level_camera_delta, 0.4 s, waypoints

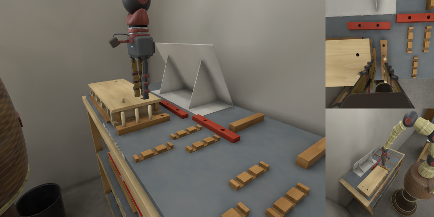R -75 181 589, -1 100 1, 52 1 -86, 28. Base. Camera 321, -1 38 92, 100 3 0

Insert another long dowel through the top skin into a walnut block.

R520512487499500499500 B500500500
